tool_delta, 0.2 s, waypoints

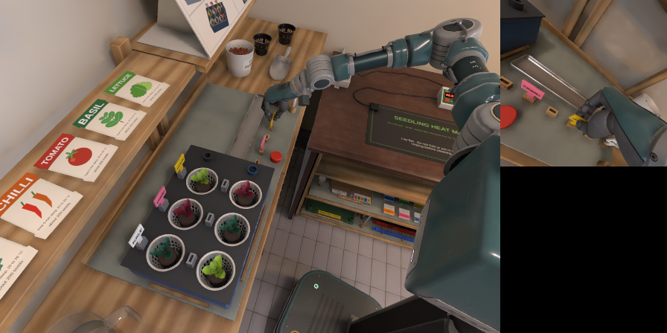R 106 664 690, -3 100 1, -95 -3 31, 0, tips 15 38 125, 24 52 126, 7 54 125, -10 40 66, -21 39 59. Base. Camera 731, 4 81 59, 100 -5 0

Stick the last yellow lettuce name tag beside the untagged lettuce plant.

R500500500t503522491i497490496m499492495r500500497l501500497 B500500500
